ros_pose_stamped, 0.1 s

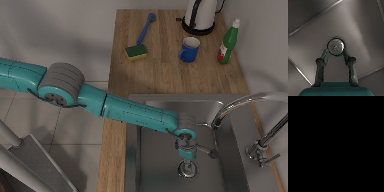R 796 -719 819, 6 -27 -96, -95 -30 2, 43. Camera 434 -804 1683, 43 41 -81, 70 -71 1
pose: {position: {x: 0.7959, y: -0.7193, z: 0.8192}, orientation: {x: 0.800, y: -0.584, z: 0.105, w: 0.090}}
gripper: {position: 0.0434}

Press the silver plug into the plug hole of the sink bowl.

pose: {position: {x: 0.7963, y: -0.7199, z: 0.8192}, orientation: {x: 0.800, y: -0.584, z: 0.105, w: 0.090}}
